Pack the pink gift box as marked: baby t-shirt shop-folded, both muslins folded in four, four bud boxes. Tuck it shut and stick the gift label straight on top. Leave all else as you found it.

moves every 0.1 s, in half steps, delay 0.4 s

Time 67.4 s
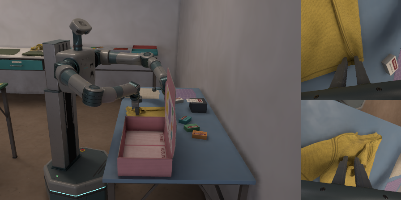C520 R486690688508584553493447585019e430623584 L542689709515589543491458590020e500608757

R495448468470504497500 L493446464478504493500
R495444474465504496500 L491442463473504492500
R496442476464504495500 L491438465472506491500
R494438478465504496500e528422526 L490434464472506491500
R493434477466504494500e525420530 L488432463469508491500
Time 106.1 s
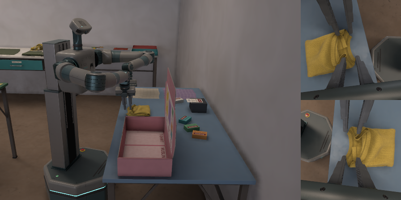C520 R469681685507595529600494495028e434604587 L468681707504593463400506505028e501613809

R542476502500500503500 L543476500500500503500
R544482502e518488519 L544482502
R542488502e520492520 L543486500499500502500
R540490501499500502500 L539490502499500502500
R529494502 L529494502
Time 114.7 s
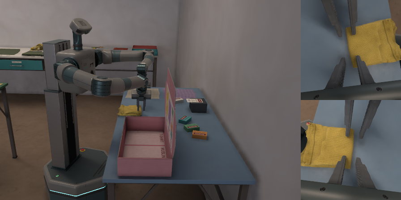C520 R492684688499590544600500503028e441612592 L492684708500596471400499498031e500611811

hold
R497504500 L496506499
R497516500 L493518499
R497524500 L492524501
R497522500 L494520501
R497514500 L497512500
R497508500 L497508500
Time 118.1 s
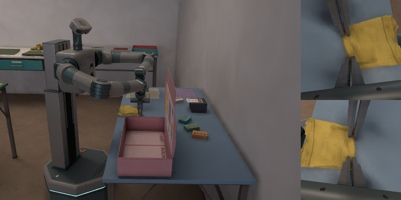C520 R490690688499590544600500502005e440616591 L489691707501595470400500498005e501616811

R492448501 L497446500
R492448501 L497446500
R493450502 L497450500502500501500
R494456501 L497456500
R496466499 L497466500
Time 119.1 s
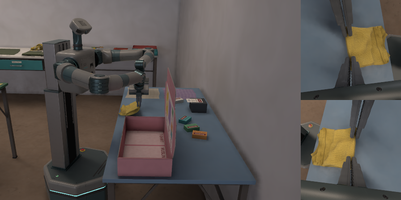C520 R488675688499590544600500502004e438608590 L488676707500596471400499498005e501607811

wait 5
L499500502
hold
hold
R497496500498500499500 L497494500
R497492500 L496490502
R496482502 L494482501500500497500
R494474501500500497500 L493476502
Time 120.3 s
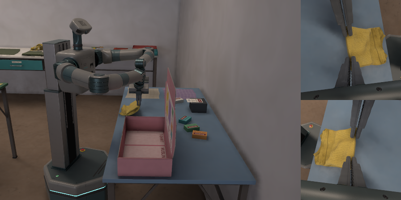C520 R488674688499590544600500502004e438608590 L488674708500596471400499498005e500606811

R493464502 L493466502501500496500
R492456501501500496500 L492458501501500496500e498468496
R492448501499500494500e492468497 L490450500499500494500e496462495
R492442501499500494500 L490444500499500494500
R492438501499500494500 L490440500499500494500
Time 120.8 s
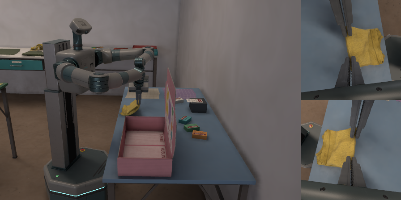C520 R488671688500590544600499502004e438606590 L488672708501596471400500498005e500605811

R493438502499500494500 L492440501501500496500
R494438501499500494500 L494438501502500494500
R496438499499500494500 L494440501501500493500
R497438500501500493500 L497438500501500493500
R499436502501500493500 L497438500501500493500
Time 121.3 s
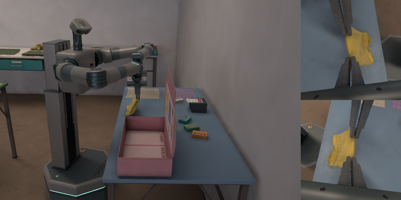C520 R486660688503590543600495502004e436600589 L486661708504596471400504498005e500597810

R499436502502500491500e488466499 L499438502499500492500
R500436500500500490500 L500438500500500490500
R502436501501500488500 L502438501500500487500e488454496
R502438501500500487500 L502438501501500488500e486452495
R503438500500500487500 L503436502500500487500e486454499
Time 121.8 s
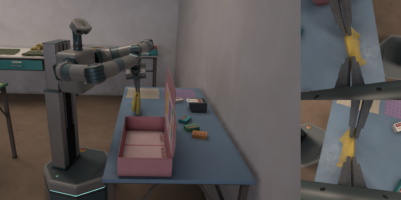C520 R486648688508590543600491502004e434594588 L486649708509595471400509498005e498589809

R504436501499500489500 L504436501501500488500e487458497
R504436501500500490500 L504436501500500487500e487460497
R505436504500500490500 L504438501500500487500e487462497
R504438501501500488500 L504438501500500487500e487462497
R506438502500500487500 L504438501500500490500
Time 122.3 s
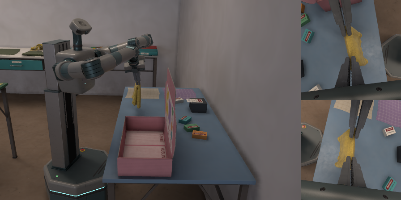C520 R487635688515589544598482502004e431587588 L486636708517594472401517498005e496579809

R506440502500500487500 L504440501500500490500
R506446502499500489500 L506444502500500490500
R506452502500500490500 L506452502500500490500
R504460501 L504460501
R503472500501500496500 L503470500499500494500
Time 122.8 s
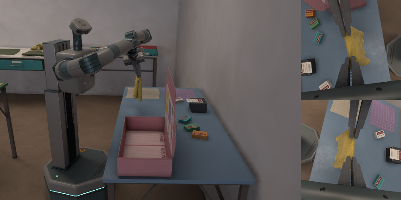C520 R488622688522587544597475502003e429580588 L488623708524593472403525499005e493570808

R502480501 L502480501
R500490500500500497500
R499494502
hold
hold
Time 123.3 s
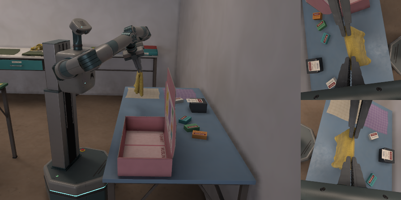C520 R490614688527586544595470502003e427577589 L489615708529591472405530499005e490565808

hold
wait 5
B501495500
B502486500
L498498496 B504475500
B505465500
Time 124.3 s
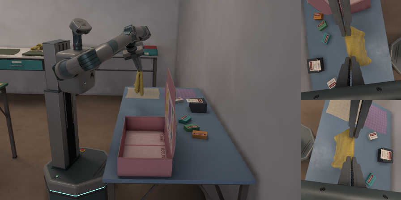C520 R490613688527586544595469502003e427576589 L489614708530591471405530498005e490565808

B507456499
B508449499
B509443500
B509438500
B509434500
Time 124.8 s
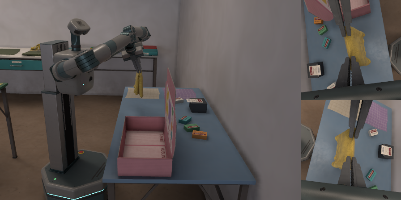C520 R489613676527586544595469502003e426576579 L488614696529591471405530498005e489565798

B510432499
B510432499
B510434499
B509437500
B509441500
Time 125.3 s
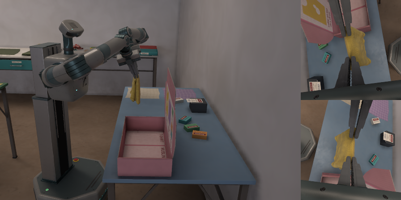C520 R485613643527586544595469501003e422576548 L484614663529591471405530499005e486565767

B508447499
B507454499
B506463500
B504472500
B503482500
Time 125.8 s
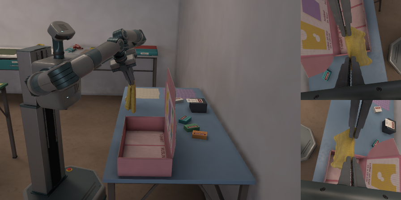C520 R480613608527586544595469501003e418576512 L480614628529591471405530499005e482565731

hold
hold
hold
hold
hold
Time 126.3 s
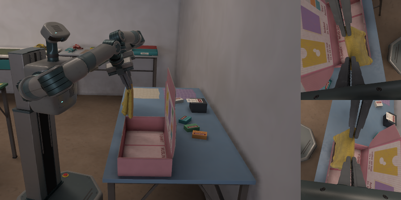C520 R478613592528585544595469501003e416576494 L478614612529591471405530499005e479565713

hold
hold
hold
hold
hold
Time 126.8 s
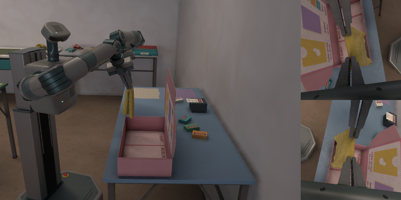C520 R479613593527586544595469501003e416576494 L478614612529591471405530499005e480565713

hold
hold
hold
hold
hold
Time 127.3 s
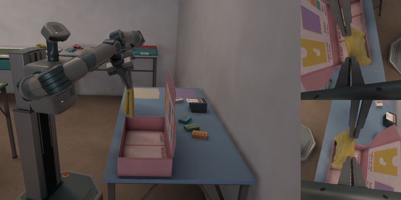C520 R479613592527586544595469501003e416576494 L478614612529591471405530499005e480565713

hold
hold
hold
hold
hold
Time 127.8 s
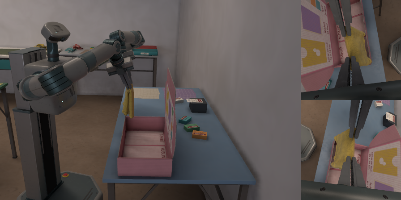C520 R479613592527586544595469501003e416576494 L478614612529591471405530499005e480565713

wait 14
R500498500 L500498500
R503498500 L503498500
R507498501500500497500 L507498501500500497500
R514498501501500496500 L514498501501500496500
R520500500499500494500 L520500500501500493500
R526500500501500493500 L527500501501500493500
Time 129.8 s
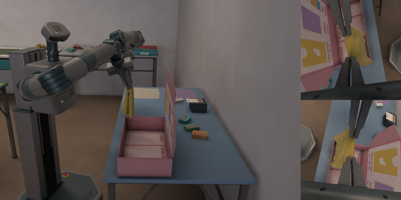C520 R479613592528586544595469501003e416576494 L478614612529591471405530499005e480565713

R534500499500500490500 L534500499499500492500
R540500498500500490500 L540500498500500490500
R545504497500500487500 L544502499500498487500
R547506498500500487500 L547504498500498487500
R550508498501500486500 L548506500499500484500
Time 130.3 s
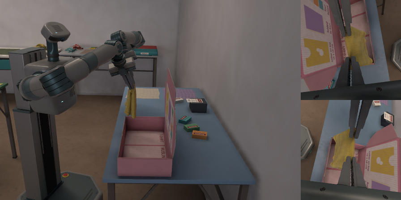C520 R483613592530585544594466501003e417577494 L482614612532590472406533499005e480565713

R550508501501500486500 L550508498499500484500
R548510500501500486500 L548508500499500484500
R548512500499500484500 L548510500499500484500
R548514500499500484500e514516505 L548512500499500484500
R548514500501498486500e514516505 L548514500501498486500
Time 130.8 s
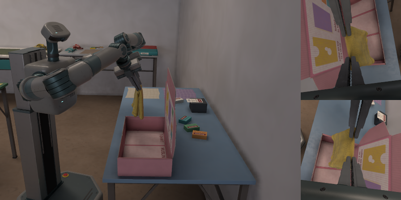C520 R493615592537582544591458501003e419580495 L492615611540587472409541499005e481567713

R546518500500500487500 L547516501500498487500
R543520500500500490500 L544518502500500490500
R540524501499500492500 L542522502499500492500e506520505
R540526501501500493500 L539526502501500493500
R537530501501500493500 L536530503501500493500
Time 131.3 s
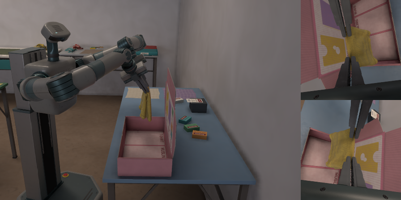C520 R503618591544578545586449502003e422583496 L503618611549583472414550498005e482571713

R534532501501500493500 L534532501501500493500
R532534502501500493500 L532534502499500494500
R529536502501500493500 L529536502499500494500
R524538501 L525540504499500494500
R522542502499500494500 L519542502501500493500
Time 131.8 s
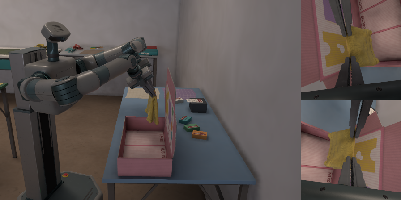C520 R512624591549575545583445502003e425587497 L512624611553580472416555498005e484574714

R516542502 L514542501
R512542501 L510542500
R507538501 L507536501
R504532501 L504532501
R502526501 L504526501
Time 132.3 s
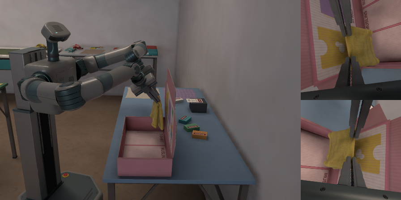C520 R518632592551573545581442502003e427593498 L517632612556578472419558498005e485580715

R499520502 L502522501
R499514502 L499514502
L497508500
R497504500
R497500500
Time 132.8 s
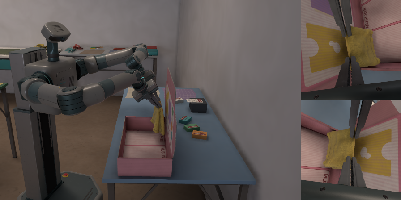C520 R520639592552573545581441502003e428598498 L519640611557577472419559498005e487585715

hold
L499498502
hold
hold
hold
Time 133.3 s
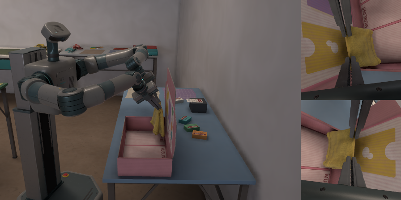C520 R520641592552573545581441502003e428599498 L519641611557577472419559498005e487587715

hold
R497500500 L497500500
R497504500 L497504500e500500500
R497510500e502502501 L497510500499500502500
R497516500 L496514499
R496520499499500502500 L496520499
R493528499500500503500 L493528499
R491532498 L493534499500500503500
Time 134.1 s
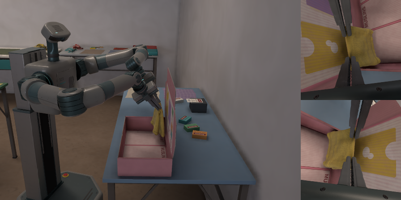C520 R520642592552573545581441502003e428599498 L519642612557577472419559498005e487587715

R490538500500500503500 L490538500
R488538499500500503500 L487540500499500504500
R487540500499500504500 L486540502499500504500
R484540501499500504500 L484538501499500504500
R482538501501500506500 L482536501501500506500
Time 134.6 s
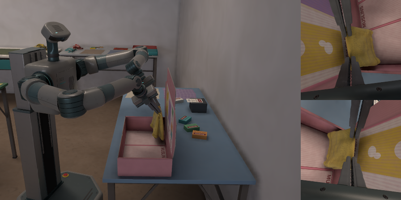C520 R519647591551573545582442502003e428601497 L519647611556578472418558498005e488589715

R476534502499500507500 L476534499501500508500
R470530500499500512500 L469530501500500510500
R462526501499500514500 L464526500500500513500
R459522501499500514500 L459522501499500514500e501506498
R456518501501500516500 L457518500501500516500
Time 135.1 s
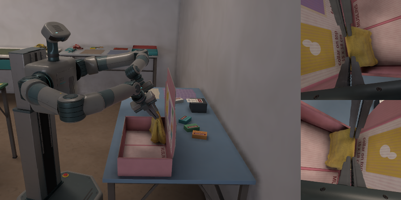C520 R516656591549575545583445502003e428605497 L516656611553580472416555498005e489594714

R454516500499500517500 L454516500499500517500
R454514500501500518500e497496498 L454514500499500517500
R454512500498500519500e498492499 L453514502500500520500
R454512500498500519500e498494499 L453514502500500520500
R453514499498500519500e498496499 L454514500500500520500
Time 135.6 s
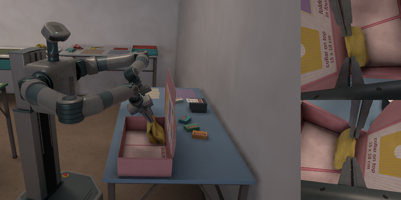C520 R509661591541579545588453502003e427606496 L508661611545585472412547498005e489597714

R453516499500500520500 L454516500501500518500
R456518498500500520500 L456516498501500518500
R457520500500500520500 L456520498499500517500
R459524501499500517500 L460522499498500519500
R462526501499500517500 L462526501498500519500
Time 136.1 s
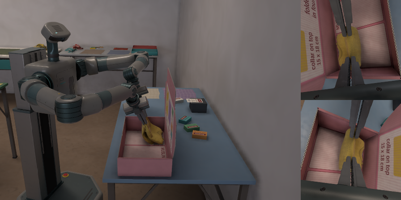C520 R500664591530584544594465502003e426605495 L499665611533590472406534498005e490598714

R462528501499500517500 L462528501498500519500
R464530500501500518500 L463530502499500517500
R464530500501500518500 L464530500501500518490
R466530501499500517500 L464532500501502518500
R466530501498500519500 L467530500499502517500
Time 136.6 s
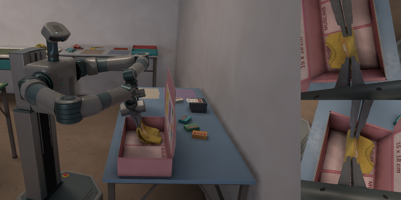C520 R492669591519588544597478502003e426606494 L491669611521593471402522498005e490601714

R467532500498500519500 L467532500499500517500
R469534501499500517500 L469532501499500517500e500522503
R470534500499500517500e508518506 L470534500501500518500
R473534499499500517500e506514505 L472534501499500517500
R474530500499500517500 L474532500499500517500
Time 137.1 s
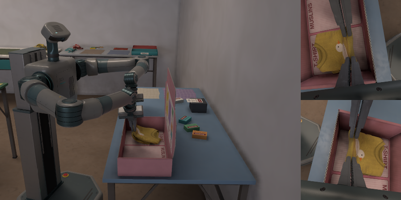C520 R485676591508590544600491502003e426609495 L484676610510595471400509498004e490606714

R476530502499500514500 L476532502499500514500
R479526501499500512500 L479526501499500512500
R483522499501500508500 L484520501500500510500
R487514500501500506500 L487514500
R492510501 L492508501
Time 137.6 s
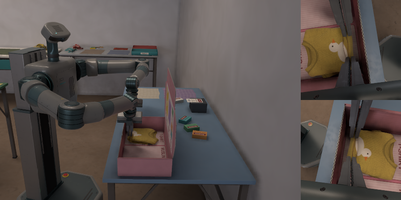C520 R479683591497590544600503502003e427612496 L479683610498596471400497498004e490611714

R494504501
R497502500499500502500 L496502502
hold
hold
hold
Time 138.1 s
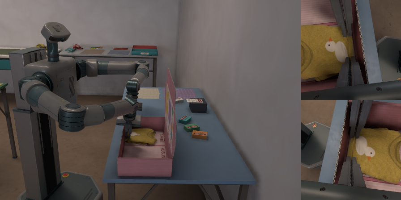C520 R477687591492590544600508502003e428615496 L476687610493595471400492498004e490615714

hold
R502498501500500500510 L502498501500500500510
R504496501500500500514 L504496501500500500513
R509486502501500498500 L509488502
R509476502 L509476502500500497500
R509464502499500494500 L509464502501500496500
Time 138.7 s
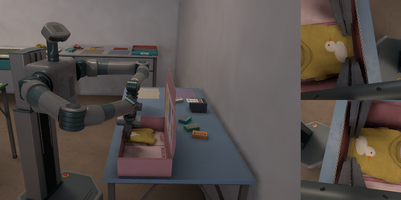C520 R477687591492590543600509502003e428615496 L476687610493595471400492498004e490615714

R512458501499500492505 L510458500501500493505
R517460501500500490500 L519460502500500490500
R527470501501500488500 L527468501500500487500
R537482501500500487500 L539482502500500487500
R546490503500500487505 L546490500500500487505
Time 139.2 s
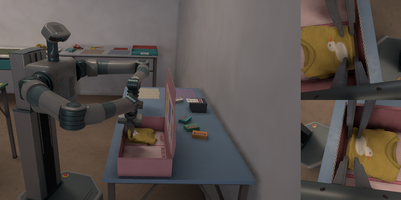C520 R479683591493590544600507502022e428614497 L478684611494595471400493498022e490613715

R549494502500500487500 L549496502500500487500
R552498502500500487503 L550498504500500487503
R550498501501500486500 L552498502501500486500
R547500501501500486500 L549500502501500486500
R540510501500500487500 L540510501
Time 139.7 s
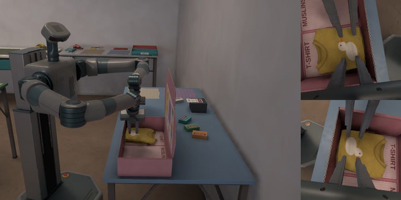C520 R485679591500590544600499502027e429611497 L485679611502596471400501498027e490609715

R532524502e510510510 L530524500499500492500
R520532500499500494500 L520532500499500494500
R512534501 L512534501
R506526502 L507526501
R502518501 L502518501
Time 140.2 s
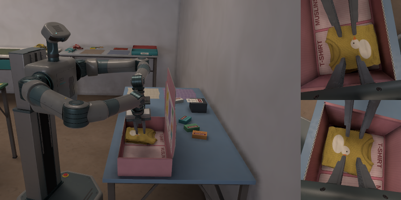C520 R496679591508589544599490502030e431612499 L495680611510595471400510498030e490609715

L500510500
hold
R497500500
hold
hold
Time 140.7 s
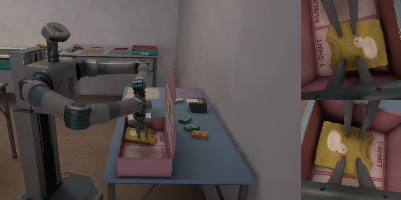C520 R498685591510589544599488502030e432615501 L498686611512595471401512498030e490613715

R500500500 L499500502
R500502500 L500502500
R504504501500500497500 L504504501500500497500e501498493
R509504502 L509504502
R514502501 L514502501
R517502501500500497500 L517500501500500497500
R520500500 L520498500
